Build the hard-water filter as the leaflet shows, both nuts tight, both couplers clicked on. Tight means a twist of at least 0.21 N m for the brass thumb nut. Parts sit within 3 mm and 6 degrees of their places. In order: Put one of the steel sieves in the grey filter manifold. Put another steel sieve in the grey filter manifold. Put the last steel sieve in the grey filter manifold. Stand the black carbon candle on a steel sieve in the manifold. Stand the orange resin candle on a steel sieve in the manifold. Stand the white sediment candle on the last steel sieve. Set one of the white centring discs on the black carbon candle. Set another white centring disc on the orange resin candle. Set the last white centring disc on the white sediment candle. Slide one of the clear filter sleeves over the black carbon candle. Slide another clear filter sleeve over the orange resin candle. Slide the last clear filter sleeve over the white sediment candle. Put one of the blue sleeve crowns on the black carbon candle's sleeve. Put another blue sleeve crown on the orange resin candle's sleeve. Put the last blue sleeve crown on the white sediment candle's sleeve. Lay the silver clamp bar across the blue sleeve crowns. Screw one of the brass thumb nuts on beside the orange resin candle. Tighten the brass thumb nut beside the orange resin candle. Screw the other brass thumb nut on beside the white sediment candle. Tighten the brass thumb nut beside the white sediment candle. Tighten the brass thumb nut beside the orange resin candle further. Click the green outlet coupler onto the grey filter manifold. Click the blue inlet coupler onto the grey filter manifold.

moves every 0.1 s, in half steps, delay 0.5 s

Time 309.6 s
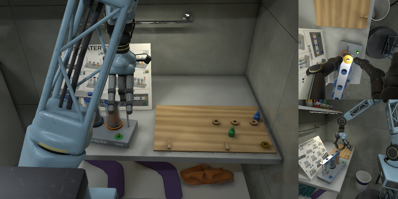C535 R472644464500600500496500400032t500471676i530624657m500526678r470625656e491508372

R500500500500506500500m500495500
R500500500500512500500t500504500m500495500
R500500500500526500500t500503499i500499501m500493498r500498502
R500500500500542500500t500508497i500495504m500486495r500493506
R500500500500564500500t500513495i500493506m500480491r500493506
R500500500500584500500i500493506r500492506
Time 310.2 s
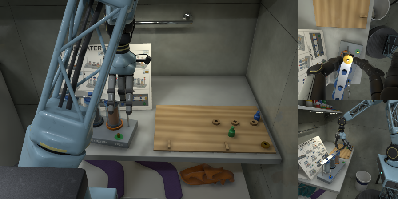C535 R472644464500600500494500400027t500473676i530624657m500524678r470625656e490508372

R499500498500594500500t500514495i500492506m500480492r500492506
R500498500500596500500i500492506r500492506
R500498500500594500500i500492506r500492505
R499498498500594500500i500492505r500492505
R499500498500594500500t500513496r500492505
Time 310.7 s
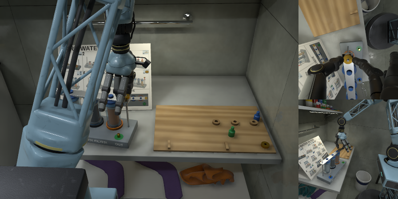C535 R472644464500600500457500410023t500475675i530619662m500521678r470619662e486506372

R499500498500596500500i500497502r500492505
R499498498500596500500i500495503r500492505
R499498498500594500500
R500500500498592501500i500498501
R500500500498590501500i500499500r500499500
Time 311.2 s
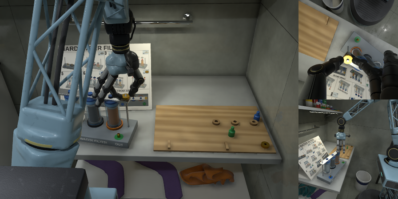C535 R472644465500600500403500474023t500475675i530607671m500521677r470607670e476504373

R499500498500590500500
R499498498500590500500i500498501
R499498498500590500500i500496502m500480493r500498501
R500500500500590500500e488498502
R497500500500590500500
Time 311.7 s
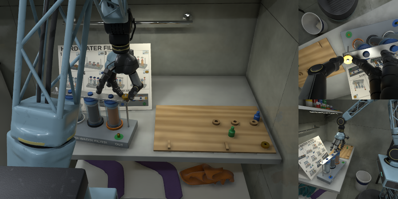C535 R472644465500600500417500556023t500475676i530602673m500521677r470598675e469502375

R500500500500590500500
R497500500500590500500i500498501r500499500
R497500500500592500500
R500500500500590500500
R498500501500590500500
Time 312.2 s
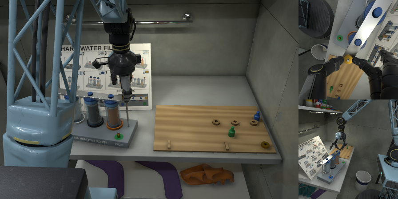C535 R473644465500600500485500599023t500475675i530598675m500521678r470596676e464502376

R498500501500590500500
R498500501502590499500
R497500500502590499500
R497498500500590500500
R498500501500590500500
